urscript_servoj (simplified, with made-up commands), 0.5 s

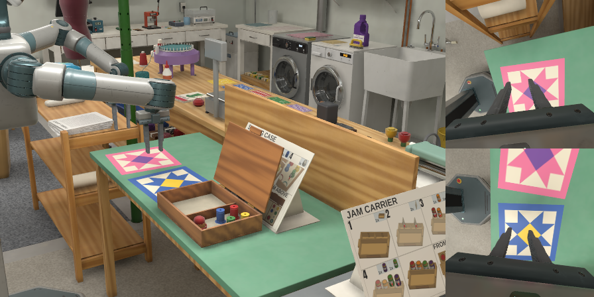R joints 80 23 -96 99 -101 82 -9, 578 -59 142, 0 0 -100, 100 -6 0, 45. L joints 99 47 -124 105 89 -62 -37, 576 306 142, 0 0 -100, 100 -6 0, 48. Torso joints 812. Base. Camera -254 -2060 913, 47 81 -34, 87 -50 0
right: servoj([1.3996, 0.4019, -1.6790, 1.7350, -1.7593, 1.4232, -0.1529])
right: rq_move(166)
left: servoj([1.7257, 0.8246, -2.1600, 1.8378, 1.5459, -1.0873, -0.6428])
left: rq_move(160)
set_torso([0.812])
set_base([0.000, 0.000, 0.0000])

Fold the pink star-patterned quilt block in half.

right: servoj([1.3811, 0.3157, -1.6806, 1.6389, -1.7666, 1.4148, -0.1601])
left: servoj([1.6640, 0.7812, -2.1445, 1.7022, 1.5716, -1.0610, -0.7297])
left: rq_move(166)
set_base([0.000, 0.000, 0.0004])
